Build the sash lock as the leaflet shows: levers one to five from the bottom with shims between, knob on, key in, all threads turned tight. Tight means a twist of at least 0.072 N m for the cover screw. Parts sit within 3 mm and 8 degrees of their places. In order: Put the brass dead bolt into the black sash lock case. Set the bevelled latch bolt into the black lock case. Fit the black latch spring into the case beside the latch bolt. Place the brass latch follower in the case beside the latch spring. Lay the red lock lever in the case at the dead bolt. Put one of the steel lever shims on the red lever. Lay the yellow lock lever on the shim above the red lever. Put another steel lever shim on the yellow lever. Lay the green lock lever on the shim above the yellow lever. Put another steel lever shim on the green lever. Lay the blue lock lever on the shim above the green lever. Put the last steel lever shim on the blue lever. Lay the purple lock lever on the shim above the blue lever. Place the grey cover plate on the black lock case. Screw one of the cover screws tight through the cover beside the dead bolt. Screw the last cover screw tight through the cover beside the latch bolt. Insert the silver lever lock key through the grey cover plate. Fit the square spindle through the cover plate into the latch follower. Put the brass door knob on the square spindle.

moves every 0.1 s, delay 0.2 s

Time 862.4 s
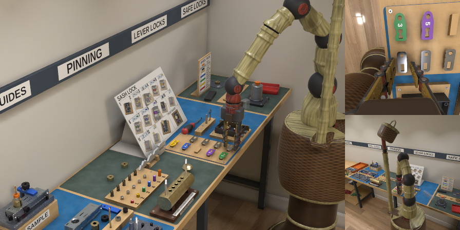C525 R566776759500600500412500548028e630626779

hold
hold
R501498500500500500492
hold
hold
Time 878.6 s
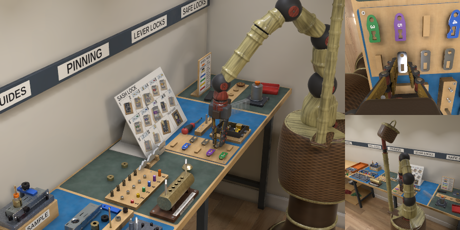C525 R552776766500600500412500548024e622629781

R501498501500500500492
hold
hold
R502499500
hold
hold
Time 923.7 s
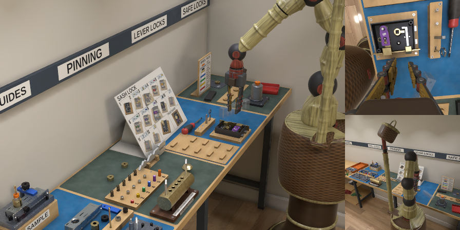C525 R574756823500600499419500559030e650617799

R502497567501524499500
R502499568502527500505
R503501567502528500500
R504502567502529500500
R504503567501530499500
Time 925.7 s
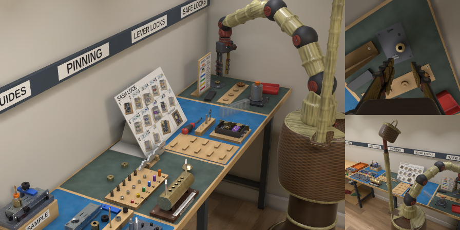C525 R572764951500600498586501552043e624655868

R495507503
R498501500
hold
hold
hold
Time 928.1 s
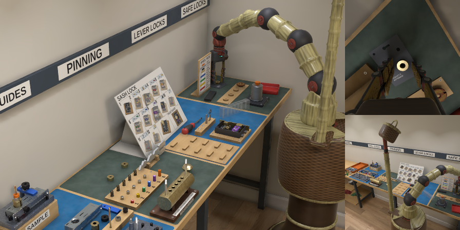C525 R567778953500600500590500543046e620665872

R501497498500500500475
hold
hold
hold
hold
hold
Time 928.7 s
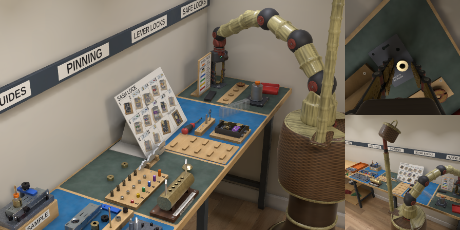C525 R568778953500600500590500543038e620664872

hold
hold
hold
R500498499500500500490
hold
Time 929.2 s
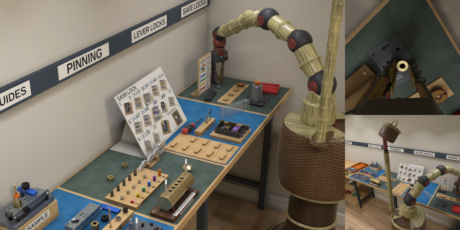C525 R568778953500600500590500543028e620664872

hold
hold
hold
hold
R501487498
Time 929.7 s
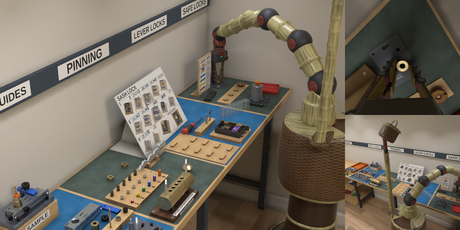C525 R568778953500600499590500543028e620665872

R504476497
R516466490
R533465481
R546468475
R550471473
R548477474
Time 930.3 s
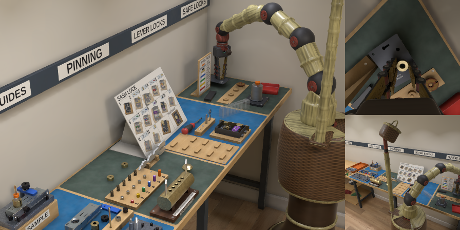C525 R576766949500600500590500543028e628650864

R542481477
R532485482
R521489487
R511493493
R504496497500500500500
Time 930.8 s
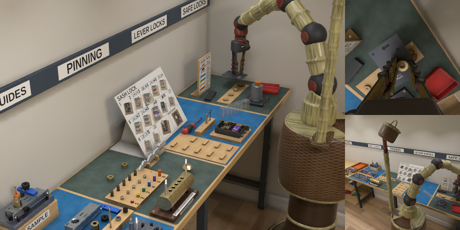C525 R598757937500600500590500543028e640637854

hold
hold
B500501500
B500509500
B500523500
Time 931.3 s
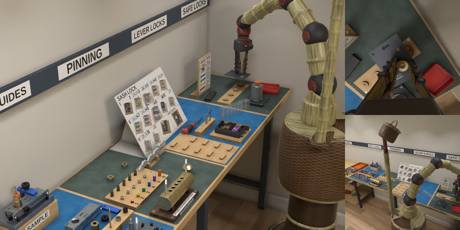C525 R598756936500600500590500543028e640636853

B500539500
B500551500
B500557501
B500556501
B500548501
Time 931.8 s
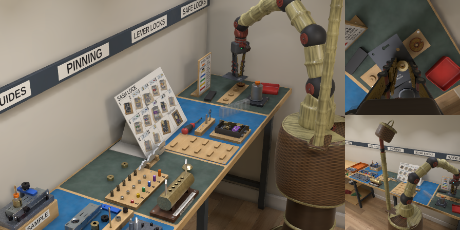C525 R588756918500600500590500543028e631635835

B499535500
B499519500
hold
hold
hold
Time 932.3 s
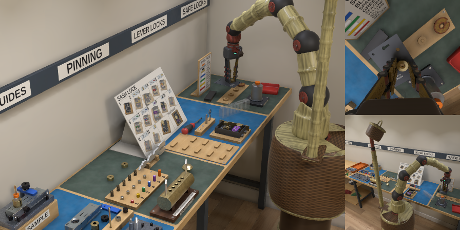C525 R581756904500600500590500543028e624636823

hold
hold
hold
hold
hold
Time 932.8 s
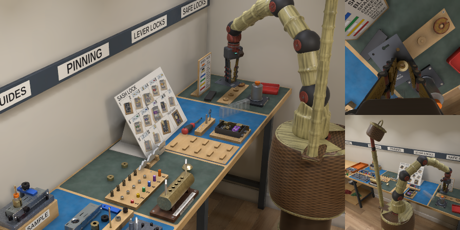C525 R582756905500600500590500543028e624636822

R499497491500493500500
R498497481500486500500
R496496470501478500500
R496496465500473500500
R495496462500470500500
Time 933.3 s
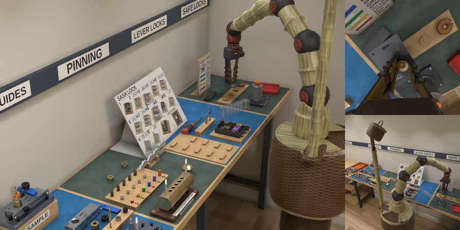C525 R581756899500600500581500558028e624633818

R495498462500469500500
R495498462500468500500
R495497461499468500500
R495497461499469500500
R495497460499469500500
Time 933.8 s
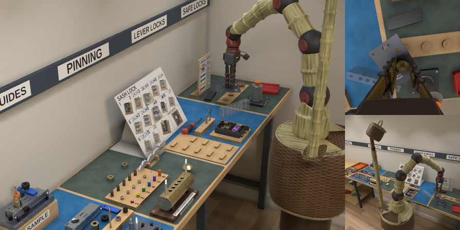C525 R578756882500600501543499590028e625627806

R495497461500468500500
R495497461500468500500
R495497461499468500500
R495497461499469500500
R496497461499469500500
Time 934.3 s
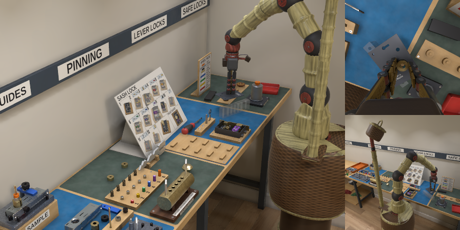C525 R575756860500600501483499598028e628623795

R496497461499469500500
R495497461499468500500
R495497461500468500500
R495497462500468500500
R496497462499469500500
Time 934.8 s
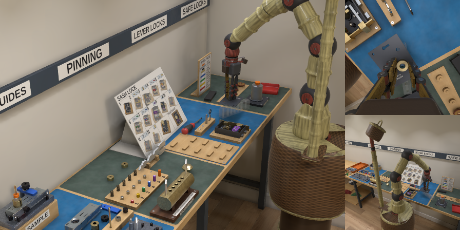C525 R572755841501600501433500574028e631619784

R496498462499469500500
R495498462499469500500
R495497462499468500500
R495497462499468500500
R496497462500468500500
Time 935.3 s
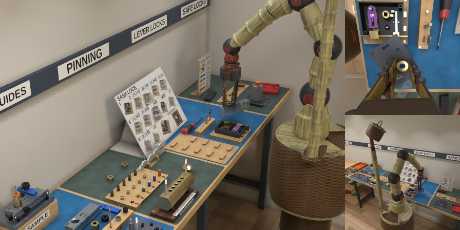C525 R569755823501600501405500532028e634617775

R496497462500469500500
R496497462499469500500
R496498463499469500500
R496500466499472500500
R497503470499476500500
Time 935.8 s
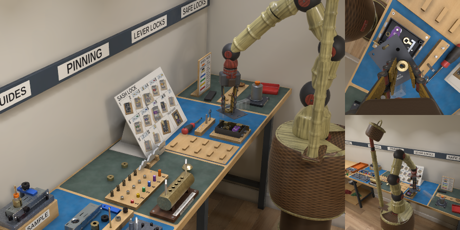C525 R566755804501600502403501476028e638616769

R498507479499484500500
R499511489499492500500
R500515496
R501516498
R501509499
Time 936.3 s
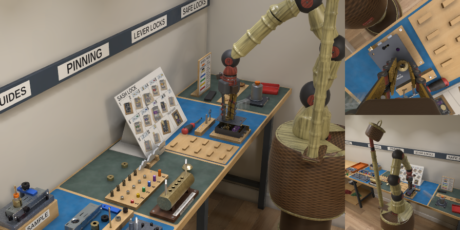C525 R565759792501600501415501447028e635617768

R502502500
hold
hold
hold
hold
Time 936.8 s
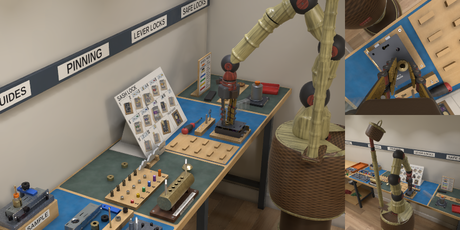C525 R565763792500600501415501448028e634618769

R501498501
R501498502
hold
hold
hold
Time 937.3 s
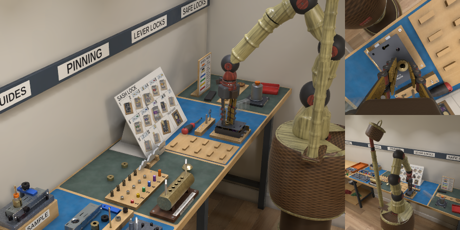C525 R565763792500600501415501448028e633618769

R503500502
R504503504499499500500
R504504504
R502503502
R501503500
R501504500
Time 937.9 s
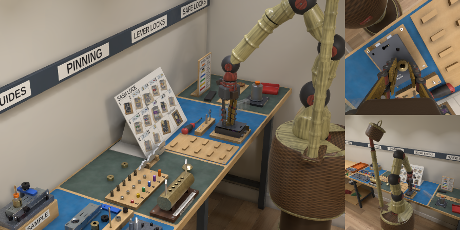C525 R565766793500600500415500447028e632619770

hold
hold
R501501500500500501510
hold
hold
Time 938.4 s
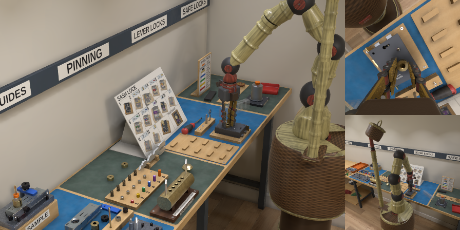C525 R565767793500600500415500447028e631619770

hold
hold
hold
R503499501
R503494501
